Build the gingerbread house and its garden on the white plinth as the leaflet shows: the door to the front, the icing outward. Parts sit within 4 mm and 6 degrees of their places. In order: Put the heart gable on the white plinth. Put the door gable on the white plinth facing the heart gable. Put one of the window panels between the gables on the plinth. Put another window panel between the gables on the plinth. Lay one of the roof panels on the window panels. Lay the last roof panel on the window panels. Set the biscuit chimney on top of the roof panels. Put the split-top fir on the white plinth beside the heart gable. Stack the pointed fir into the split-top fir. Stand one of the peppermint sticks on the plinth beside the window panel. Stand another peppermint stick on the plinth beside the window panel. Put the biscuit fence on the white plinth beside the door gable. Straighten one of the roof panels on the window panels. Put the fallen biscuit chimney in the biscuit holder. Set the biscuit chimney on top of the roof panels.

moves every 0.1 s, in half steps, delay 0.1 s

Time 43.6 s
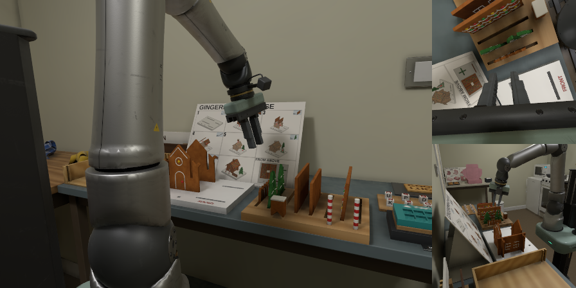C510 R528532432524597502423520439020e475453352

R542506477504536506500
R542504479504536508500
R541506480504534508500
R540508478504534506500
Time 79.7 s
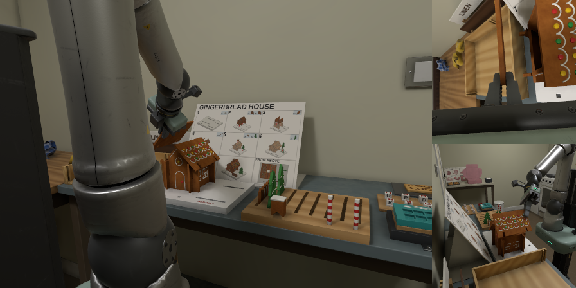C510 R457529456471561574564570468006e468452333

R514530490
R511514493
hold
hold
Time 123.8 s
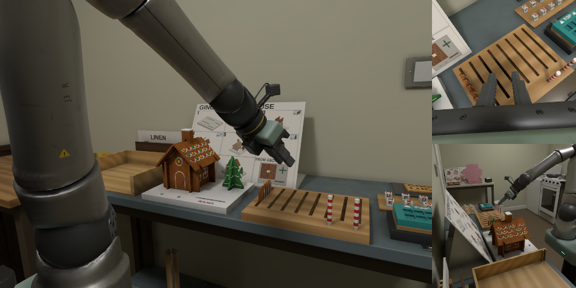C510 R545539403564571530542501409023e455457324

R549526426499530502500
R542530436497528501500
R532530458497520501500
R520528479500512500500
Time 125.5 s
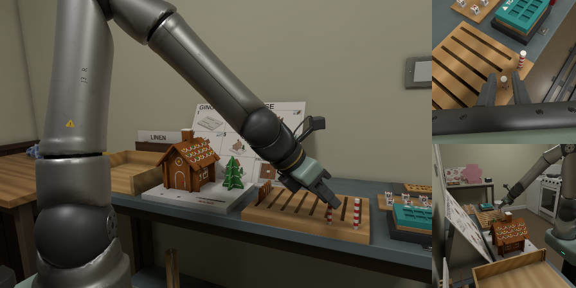C510 R559556389568572514521499402023e451455378

R502504501e501504515
hold
R500500500500500500493
hold
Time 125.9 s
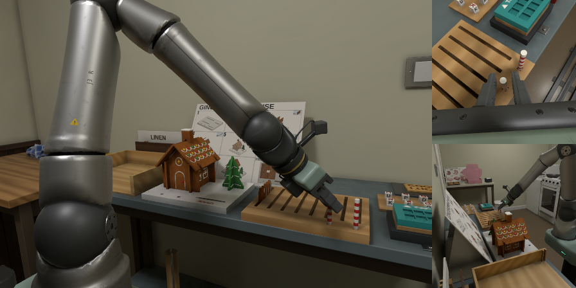C510 R560557389568572514521500402023e451456380

hold
R500500500500500500494
hold
R500500500500500500497
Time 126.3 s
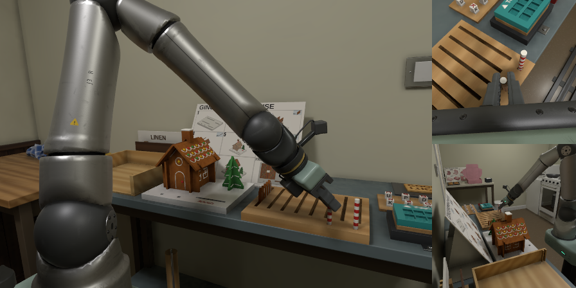C510 R560557389568572514521500402010e451456380

hold
R500500500500500500497
hold
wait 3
R500490500e502490458
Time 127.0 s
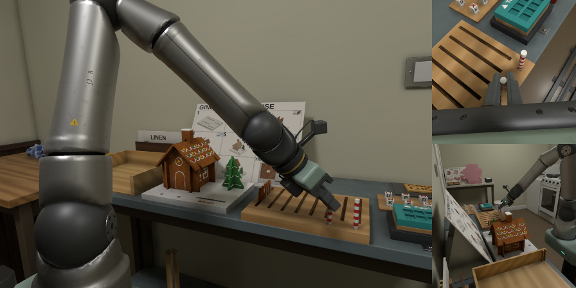C510 R560557389568572514521500402008e451456380

R500484500499500502500e513480403
R500476500500500500500e516482389
R499472502e504490417
R496474505
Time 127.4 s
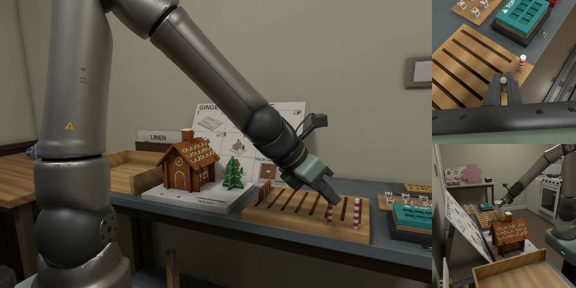C510 R560552389568572514521499402008e453452360

R493478508
R475476523499498502500
R454472541501500504500
R436472556500500506500e474500453
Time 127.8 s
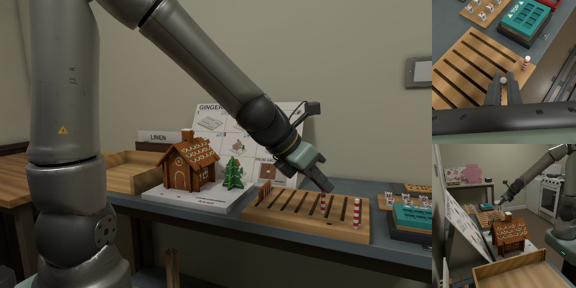C510 R554547394567573514521500402008e450452350

R427474563498500506500
R420476563498500506500
R416478564500498506500
R412482562499498508500
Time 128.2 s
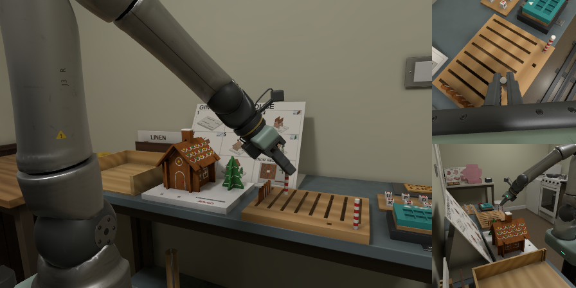C510 R536541408563576514521500402008e445452341

R411482560497500508500
R412482558498500506500
R410484555500498506500
R407486552499500508500
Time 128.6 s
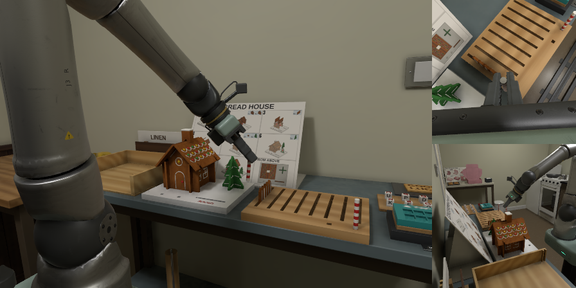C510 R516537420559579513522500403008e445453339

R408486550499500508500
R406488550499498508500
R403490546499500508500
R402490544498500506500
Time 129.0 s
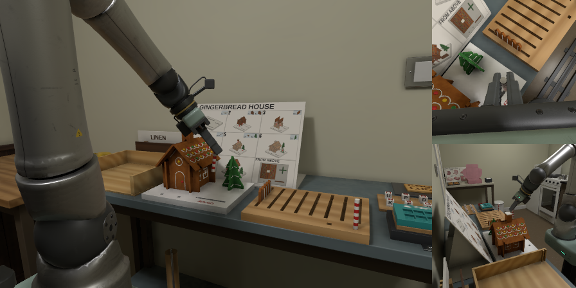C510 R494534431555583513522500402008e445452341

R404494538498498506500
R420500529500500506500
R440510521500500506500
R466528513
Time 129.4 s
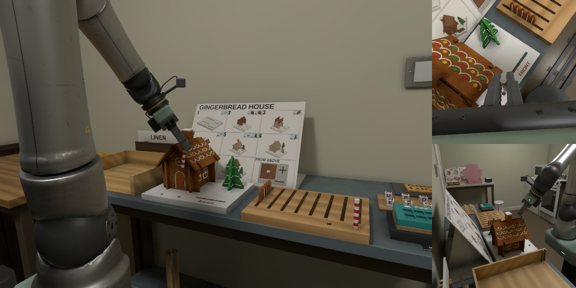C510 R476534437552585512523500403008e444452346

R490548505
R499562502
R500570500
R500560500
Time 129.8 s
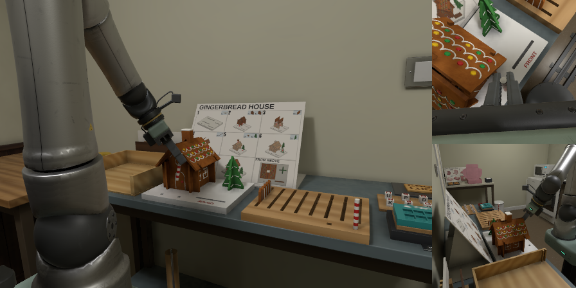C510 R475547438551585512523500403008e444452353

R501544498
R501524498
R500508500
hold
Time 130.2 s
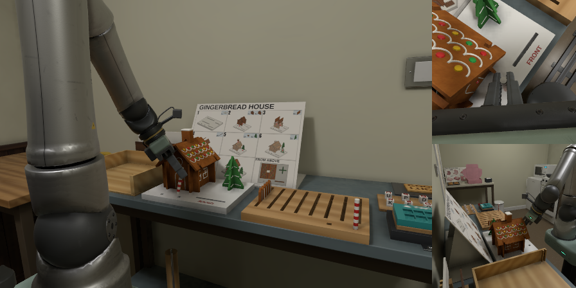C510 R475553438551585512523500403008e444452356

hold
R500506500
R501510498
R501514498
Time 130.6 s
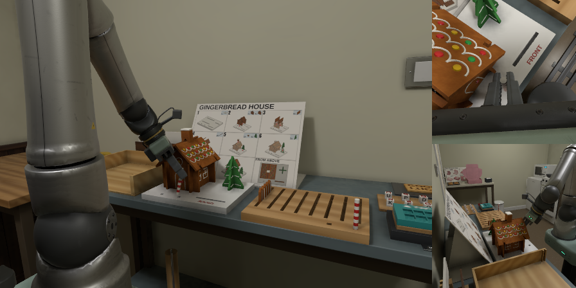C510 R475554438551585512523501403008e444452356

R502512501
R506508502
R506504500499500497500
R501504498500502487500
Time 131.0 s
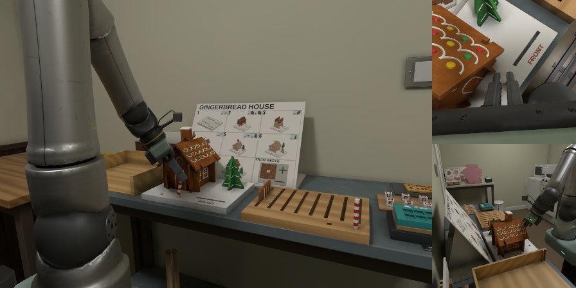C510 R475555438552585513523501403008e444452357

R492504497502502475500
R490508499505500474500
R490506499505500479500
R494506500503500486500
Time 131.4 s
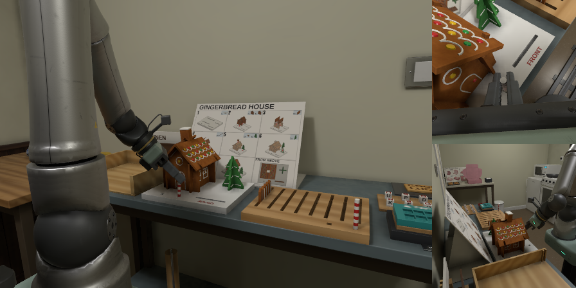C510 R473556437566574515523500403008e442452362

R498506499
R498504499
hold
hold
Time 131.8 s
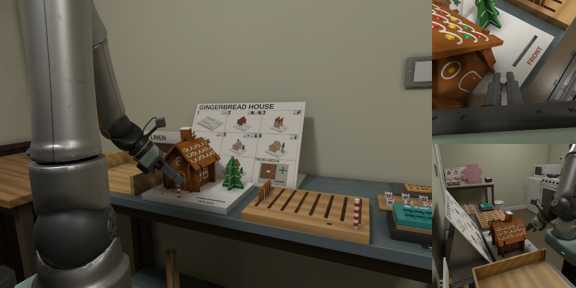C510 R473557437568572516523500403008e442452363

R500502500499500502509
hold
hold
hold
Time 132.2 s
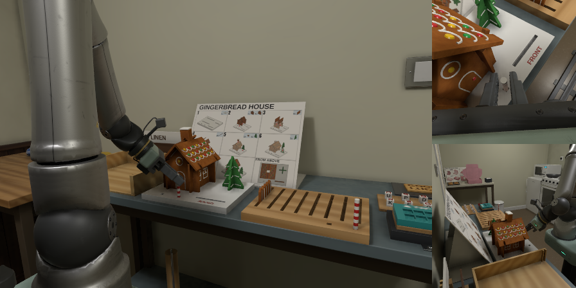C510 R473557437567572516523500403017e442452363

R496492499
R492476499501500498500
R484460497
R479446495
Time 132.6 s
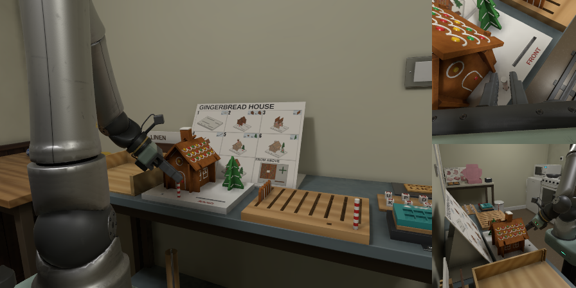C510 R471552437568572516523500403017e442452359

R479434495500500500505
R482426498
R498426499
R525432500
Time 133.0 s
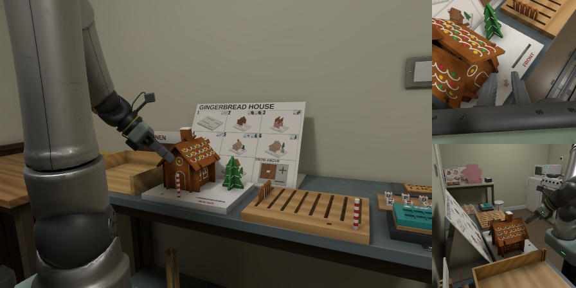C510 R468536436567572516523500403022e443452348

R557444501
R581460499
R596478494501502498500
R600490489
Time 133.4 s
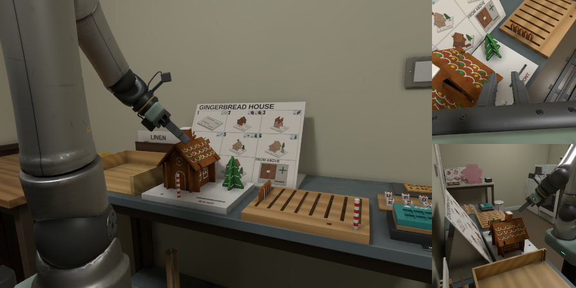C510 R484527436568572515522500403022e444452342

R598498482
R598504475
R597510471501500498500
R594514468
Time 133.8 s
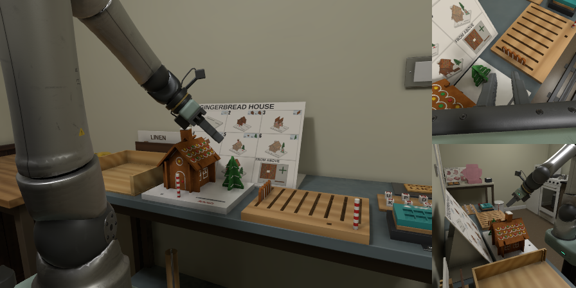C510 R507528431568572515522500402022e445452340

R592516462
R590518455
R587520452501500498500
R584520449
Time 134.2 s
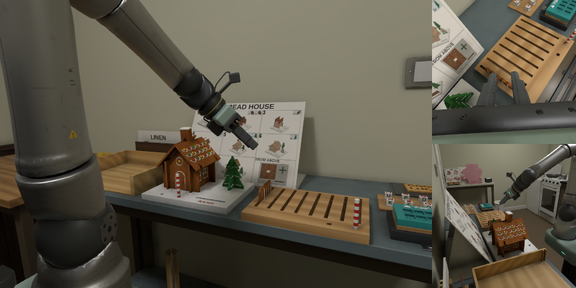C510 R527531421569571515522500402022e445452341

R581522444501502498500
R578524441
R575526437
R572526434
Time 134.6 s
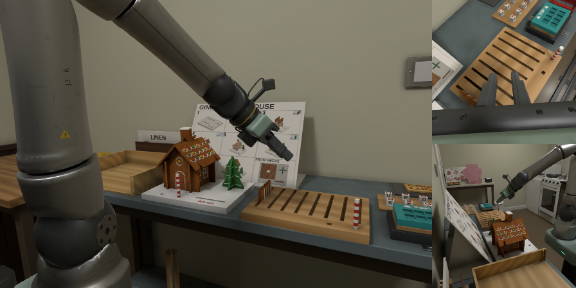C510 R545537408569571515521500402022e447452345

R567526430
R564526427
R556524433
R540520446501500498500
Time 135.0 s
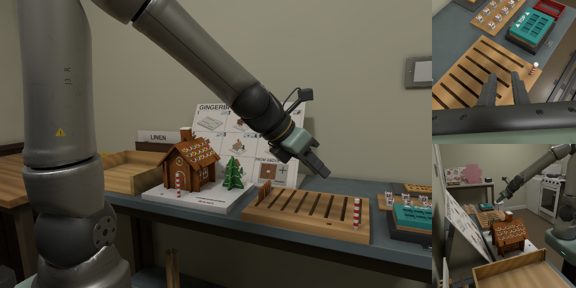C510 R559543393569571515521500402022e450452351

R530516458
R526516463
R520512473
R513508481
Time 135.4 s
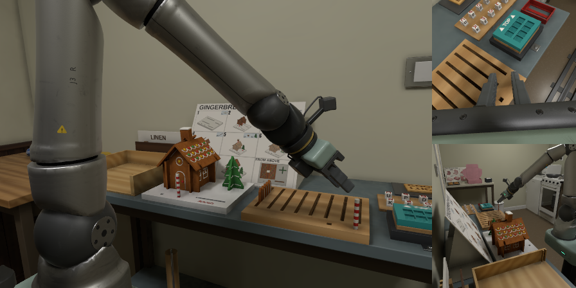C510 R565546385570570515521500402022e453452356

R511506487
R510508489
R508506490
hold
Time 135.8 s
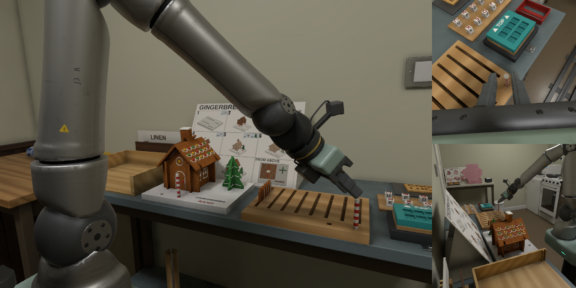C510 R567548382570569515521500402022e455452358

R501502498
hold
R500500500
hold
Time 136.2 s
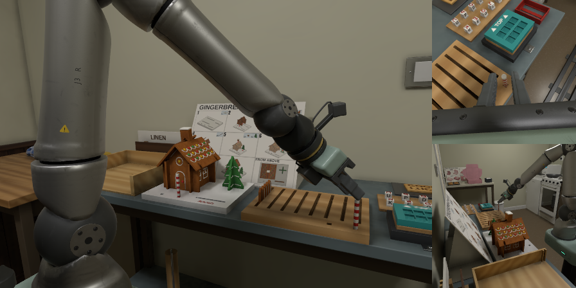C510 R567548382570570515521500402022e455452357

R501500498500500500500
R500500500
hold
R502504501
R508516501499500502500
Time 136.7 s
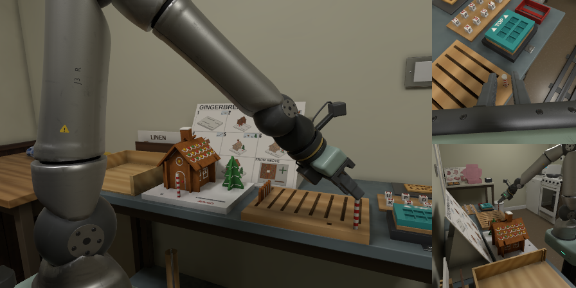C510 R567549382570570515521500402022e455453357

R512526502
R514532503
R512532502
R511528504
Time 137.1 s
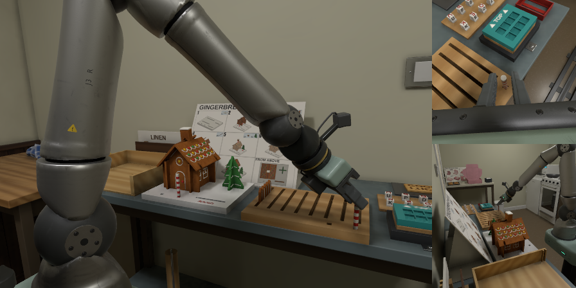C510 R570555383569570515521500402022e462454362

R508518503
R504508501
hold
hold
